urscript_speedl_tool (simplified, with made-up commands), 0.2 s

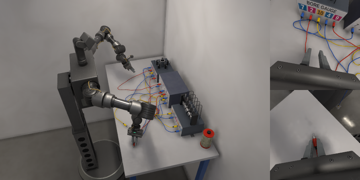R -67 1395 927, -12 89 -44, -96 0 27, 13. L -72 1290 1712, 53 84 13, 24 0 -97, 26. Base. Camera 1413, -3 67 74, 100 4 0

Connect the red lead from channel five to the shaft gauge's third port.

right: speedl(in_tool([0.020, -0.007, -0.059, 0.04, 0.01, -0.08]), a=5)
right: rq_move(255)
left: speedl(in_tool([0.000, 0.000, 0.000, 0.00, 0.00, 0.00]), a=5)
left: rq_move(195)
set_base([0.000, 0.000, 0.00])
